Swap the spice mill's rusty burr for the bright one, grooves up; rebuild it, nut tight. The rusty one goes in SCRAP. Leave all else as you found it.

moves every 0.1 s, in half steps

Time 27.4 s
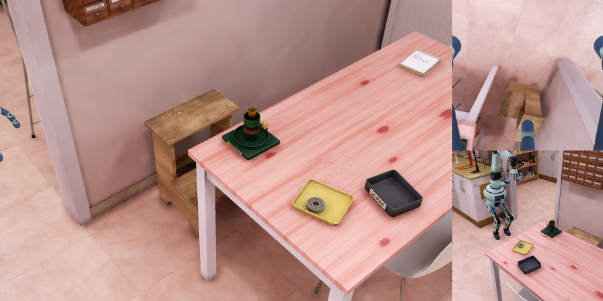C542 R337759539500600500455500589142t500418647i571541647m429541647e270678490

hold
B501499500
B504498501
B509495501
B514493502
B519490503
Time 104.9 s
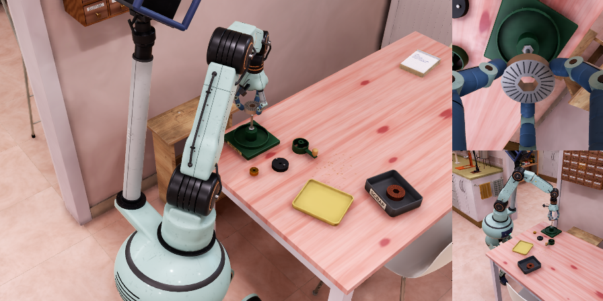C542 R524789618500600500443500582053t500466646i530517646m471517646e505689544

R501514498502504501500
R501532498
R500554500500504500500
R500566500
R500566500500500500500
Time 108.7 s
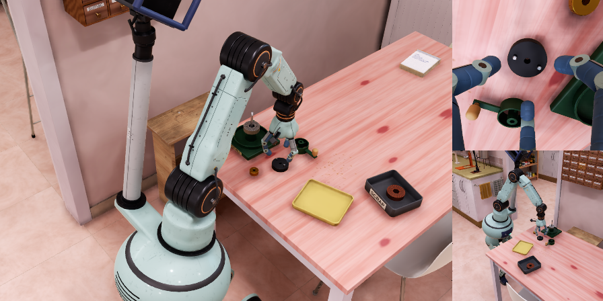C542 R548814587499600500445500584066t500459646i535520646m464520647e515689537

hold
hold
hold
R499518502
R500536500
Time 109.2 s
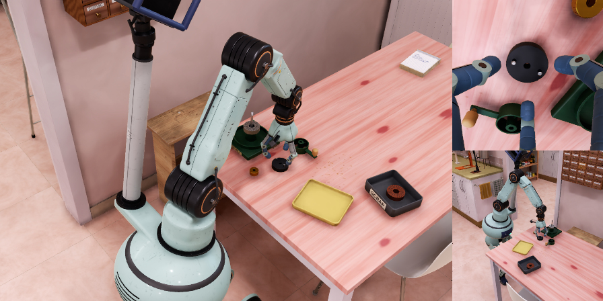C542 R548817587500600500445500584066t500459646i535520646m464520647e515690538

R502542501
R502542501
R500534500
R500522500
R501512498
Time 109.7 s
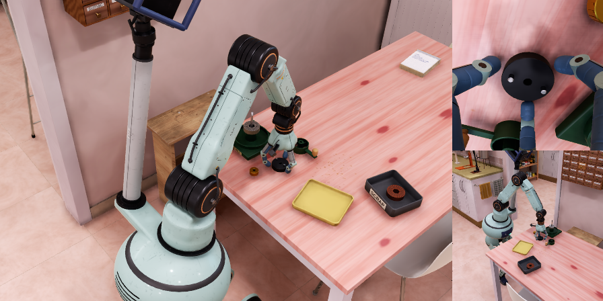C542 R548826587500600500445500584066t500459646i535520646m464520647e519695543

hold
R500500500
hold
Rt500505500i496498500m504497500
hold
Rt500505500i496498500m504498500
Rt500505500i496498500m505498500
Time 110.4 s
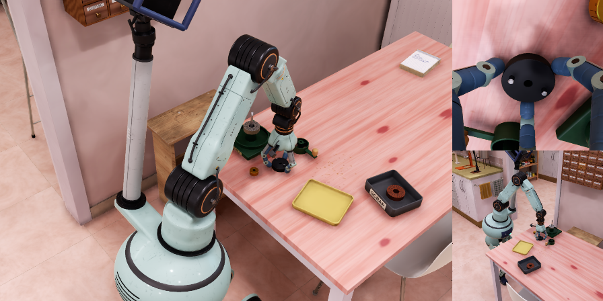C542 R548826587500600500445500584057t500464646i532518646m468518647e519695544

Rt500505500i496498500m505498500
Rt500499500i499499500m504497500
Rt500501500i499499500m501499500
Rt500506498i493496498m506496498
Rt500511497i488493496m511494496
Rt500513496i485491495m514492495
R500498500i486492495m514492495
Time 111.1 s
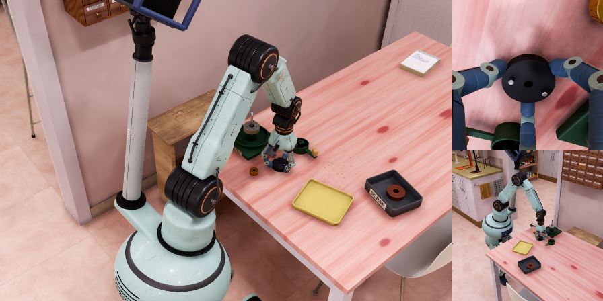C542 R548826587500600500445500584050t500467646i529517646m472516646e519695544

R500488500t500511497
R500476500
R500460500
R499444502
R499418504
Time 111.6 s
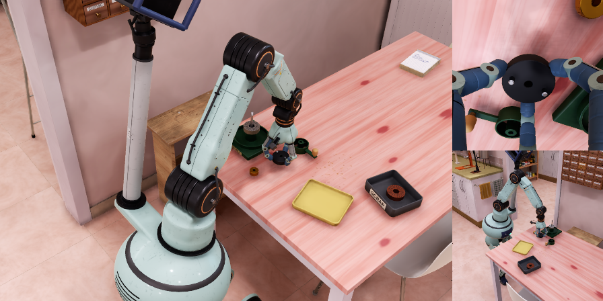C542 R548816587500600500445500584050t500467646i529517646m472516646e516691539

R495400507
R489394513
R483396524498502499500
R471414541
R459436558
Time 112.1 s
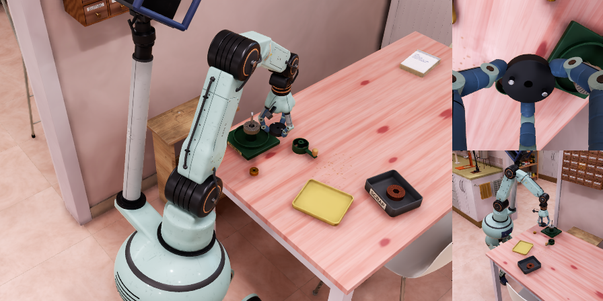C542 R543790594501600500446501584050t500467646i529517646m472517646e507683530

R445466572
R437490582
R437504582
R441508579502502501500
R453506560
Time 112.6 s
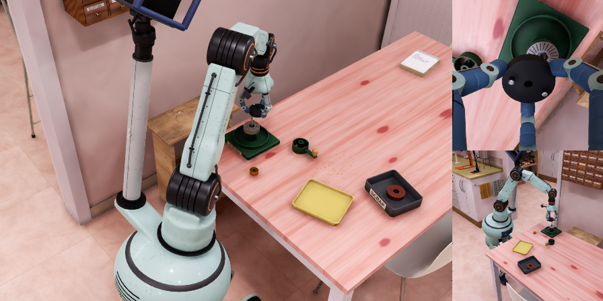C542 R527789615501600499447501585050t500468646i529517646m472517646e505687540

R469504540
R487500519
hold
R500498500
hold
hold
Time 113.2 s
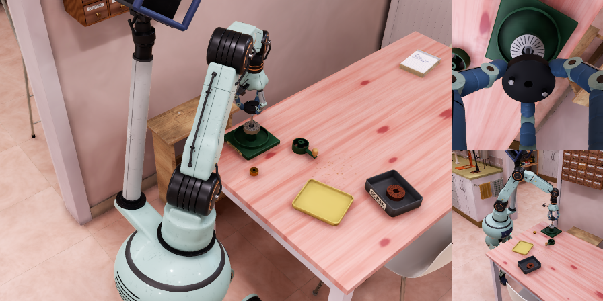C542 R524789619500600500447500585050t500468646i529517646m472517646e505689543

R501504498
R501510496
R499514497
R499516497
R500510500
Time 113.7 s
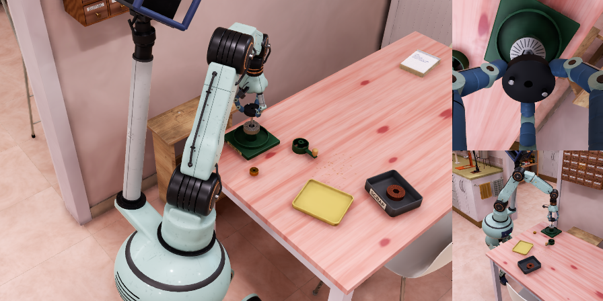C542 R524792618500600500447500585050t500468646i529517646m472517646e505689544

hold
hold
hold
R500512500
R500528500
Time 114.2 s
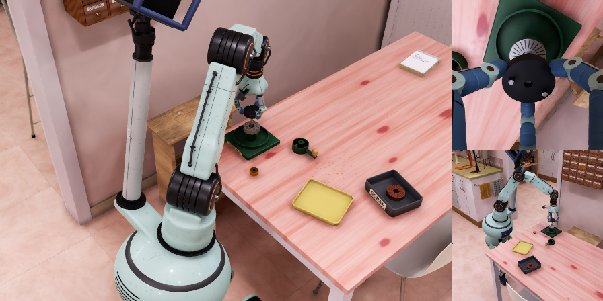C542 R524795618500600500447500585050t500468646i529517646m472517646e505690545

R500538500
R499542497
R499540497
R500536500
R500528500
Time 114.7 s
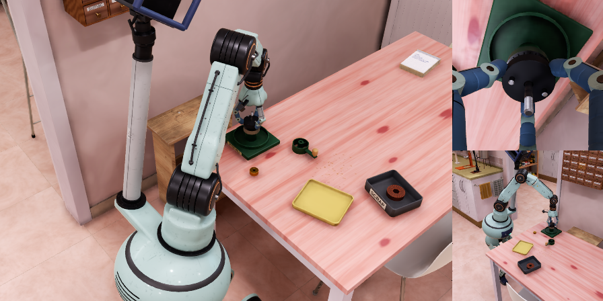C542 R524806618500600500447500585050t500468646i529517646m472517646e507693549

R500520500
hold
R500500500
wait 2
Rt500505499i493497498m507496498
Rt500500499i499500500m501500500
R500498500t500498500i502501500m498501500
Rt500496500i503502500m497502500
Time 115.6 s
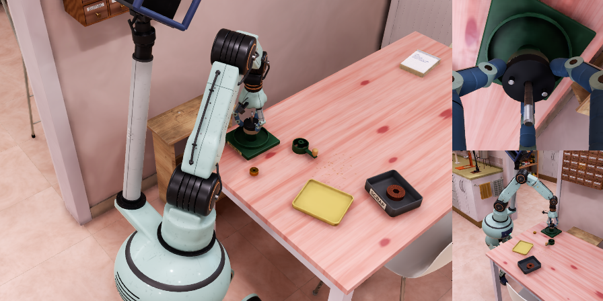C542 R524807618500600500447500585054t500465646i531518646m470518647e507694550

R500492500t500493500i506503500m494503500
R500484500
R500472500i503501500
R500462500
R500448500
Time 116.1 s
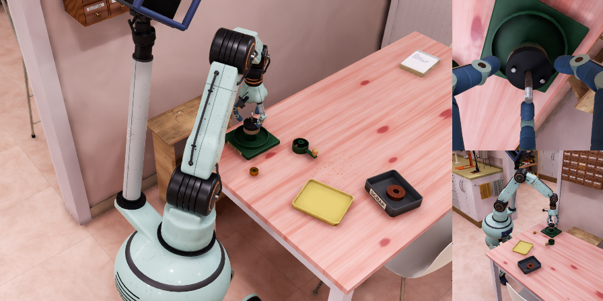C542 R524800618500600500447500585066t500459646i535520646m465520647e506692548

R502438501500498500500
R513440498499488502500
R530450494499478502500
R555472489500468500500
R577490485500460500500
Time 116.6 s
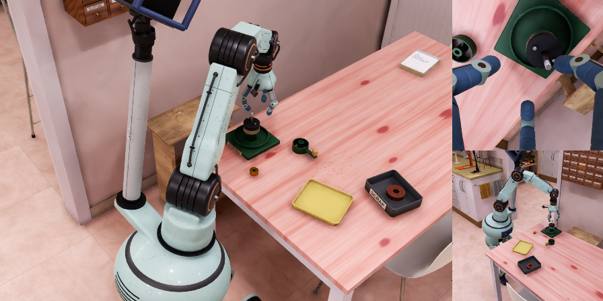C542 R533788616500600500432499573066t500459646i535520646m465520647e506689542

R593500482498452499500
R600502480498450499500
R598512479501446498500
R594524480501444498500
R580546484501446498500
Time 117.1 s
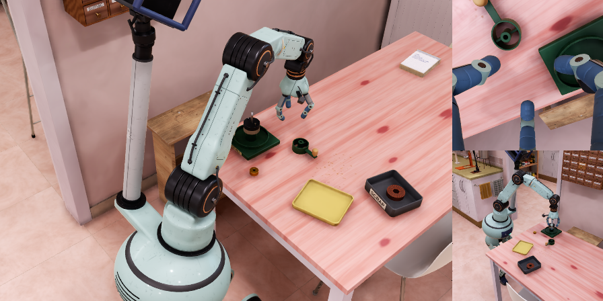C542 R559791611499600500405499532066t500459646i535520646m465520647e516693544

R563566488501448498500
R541578491500452500500
R525578494500456500500
R511564498501464498500
R503544499501472498500
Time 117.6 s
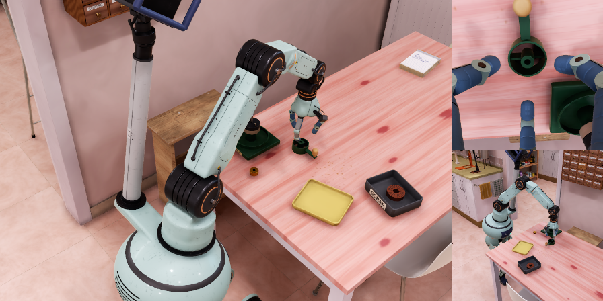C542 R567810610499600500400499492066t500459646i535520646m465520647e524702550

R498522499501484498500
hold
hold
hold
R502518501
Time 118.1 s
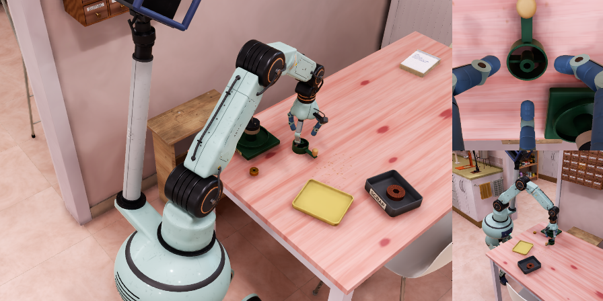C542 R567812610500600500401500487066t500459646i535520646m465520647e525703551

R502538501
R502548501
R502548501
R500540500
R500528500
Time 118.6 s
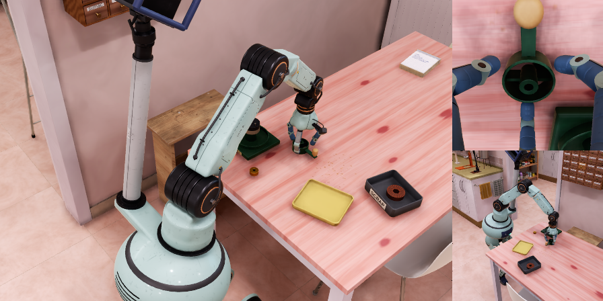C542 R568824610500600500401500488066t500459646i535520646m465520647e528708554

R500512500
hold
hold
Rt500504500i496498500m504498500
hold
Rt500504500i496498500m504498500
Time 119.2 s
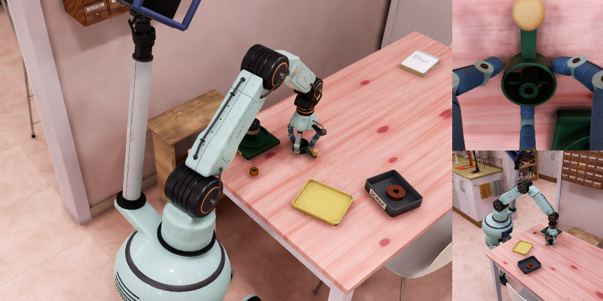C542 R568825610500600500401500488059t500462646i532518646m468519647e528709555

Rt500504500i496498500m505497500
Rt500504500i496498500
Rt500504500i500501500m501500500
Rt500500501i499500500m502499499
Rt500504499i493496498m508496498
Rt500508497i487492496m513492496
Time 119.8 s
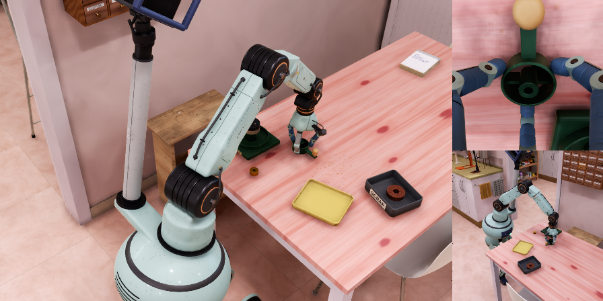C542 R568825610500600500401500488054t500466647i531517646m470517647e528709555

Rt500511496i484491495m516491495
Ri485492495m515492495
R500490500
R500476500
R500460500
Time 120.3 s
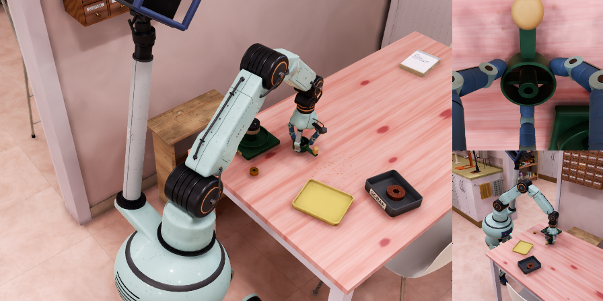C542 R568821610500600500401500488052t500466646i530517646m471517647e528708554

R499446502
R497428501
R495410502
R486404504498498499500
R473408505
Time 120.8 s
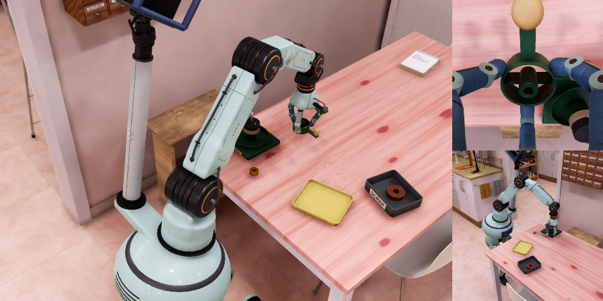C542 R565799610500600500401500487052t500466646i530517646m471517647e522699548

R456418510
R443432512499498502500
R427454515
R416476517500498500500
R408492521500498500500
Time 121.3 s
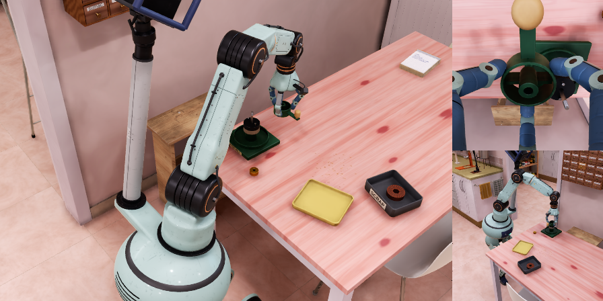C542 R547786614501600500401501485052t500466646i530517646m471517647e512691543

R406502520
R411506518i485493495
R420504516499498502500
R438504512
R459502509
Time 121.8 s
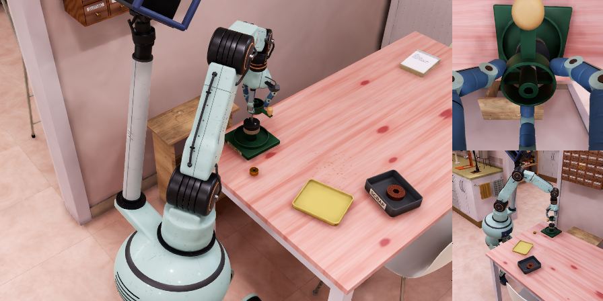C542 R526788618500600500401500484052t500467646i530517646m470517647e505689543

R482500504
hold
R500500500
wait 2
R500506500
R498512499
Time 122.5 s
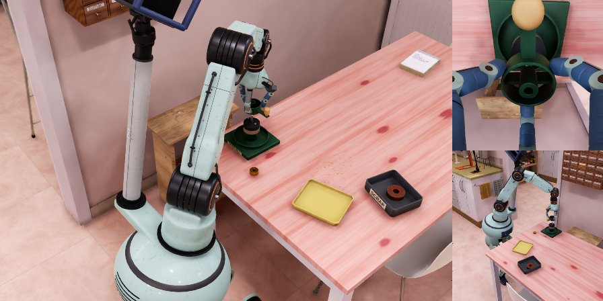C542 R524789619500600499401500484052t500467646i530517646m470517647e505689544

R498516499
R500516500
hold
hold
hold
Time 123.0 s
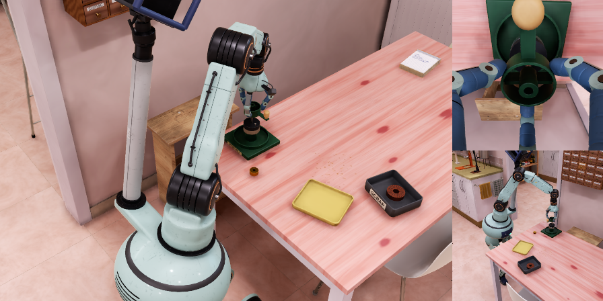C542 R524791619500600500401500484052t500467646i530517646m470517647e505690544

R500516500
R500532500
R500542500
R500540500
R500532500
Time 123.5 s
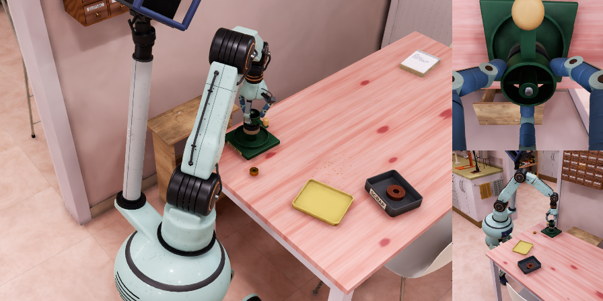C542 R524800619500600499401500484052t500467646i530517646m470517647e506692548

R501520498
R501510498
R500502500
Ri484494495m515493495
hold
Rt500507498i488495497m511495497
Rt500502499i496498499m504498499
R500500500t500499500i501500500m499500500
Rt500497500i503501500m497501500
R500498500t500496500i503502500m497502500
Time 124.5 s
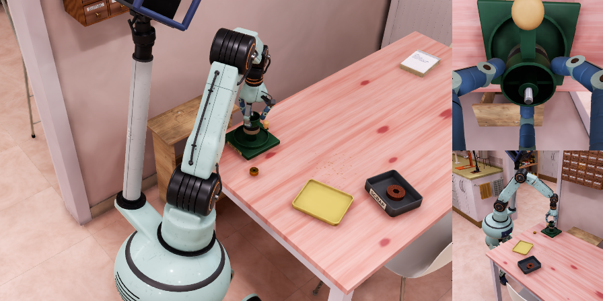C542 R524802618500600500401500484057t500464646i532518646m468518647e506693549

R500490500
R500478500m498502500
R500464500t500499500
R499452497
R500448487t500499501
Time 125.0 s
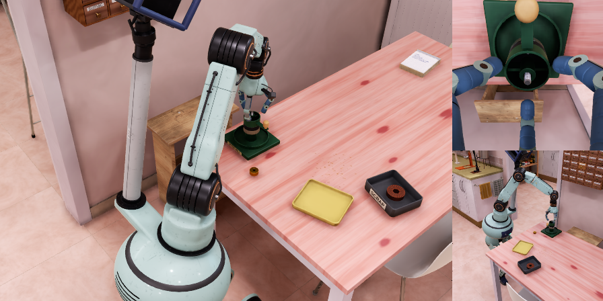C542 R524793618500600500401500484062t500461646i534519646m466520647e505690545

R501452473
R500470445
R501488420500500500500
R503496406
R503502401
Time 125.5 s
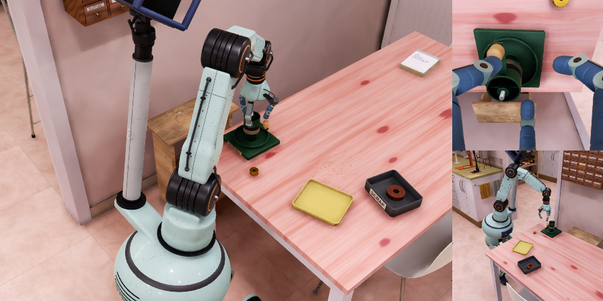C542 R525788599500600501401500484063t500460647i534519646m466520647e502682530

R502514403
R501528411
R502552429
R501574443
R500584464
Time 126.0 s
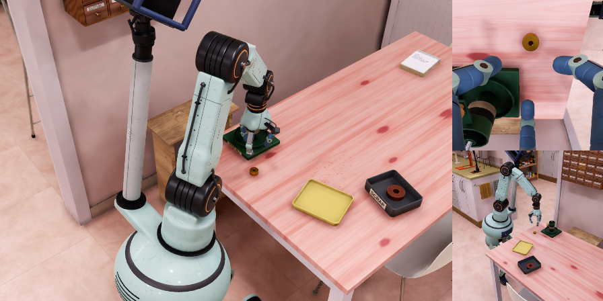C542 R525801579500600500401500484063t500460647i534519646m466520647e500679520

R500580481
R501566490
R499544496
R498520499
hold
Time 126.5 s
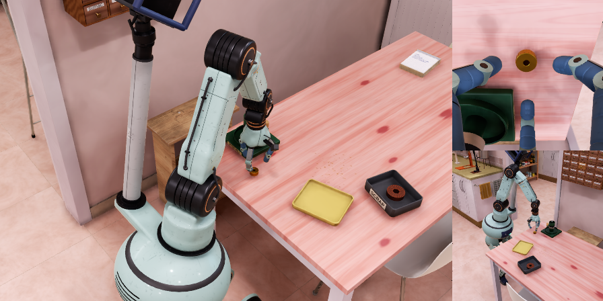C542 R525814577500600500401500484063t500460647i534519646m466520647e505683529

R500500500
hold
R502502501t500507500i495498500m505497500
R502518501t500513500i490494500m510494500
R502536501t500506500i495498500m505497500
R502544501t500505499i494497499m506497499
R502544501t500503500i496498500m504498500
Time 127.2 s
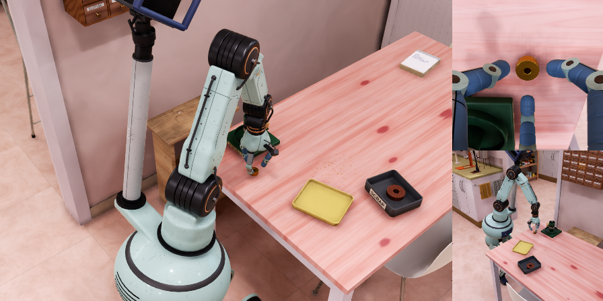C542 R526820577500600500401500484046t500470647i527516646m473516647e507685534

R502536501t500504499i496498499m504498499
R502524501t500508497i492495497m508495497
R502510501t500502500i498499500m502499500
Rt500504499i495497499m505497499
R500500500t500496502i503502502m497502502
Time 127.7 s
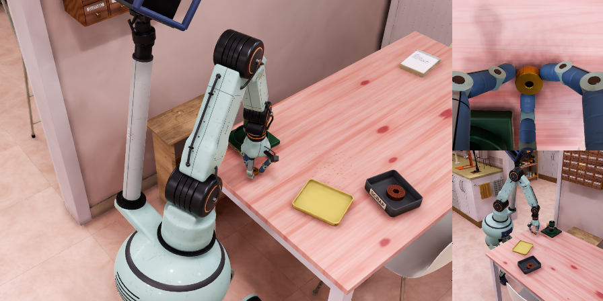C542 R526826577500600500401500484030t500477645i520512645m480511645e510688538

hold
Rt500503501i498499501m502499501
Rt500505500i497498500
Rt500505500i496498500
Rt500505500i496498500m504497500
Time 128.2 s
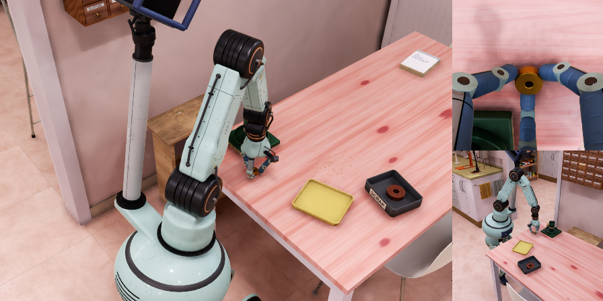C542 R526826577500600500401500484027t500479647i519511647m482511647e510688538

Rt500505500i496498500m504498500
Rt500501499i499499499m501499499
Rt500504497i495497497m505497497
Rt500507496i491494495m509495495
R500498500t500508497i490494496m510495496
R500490500m509495496
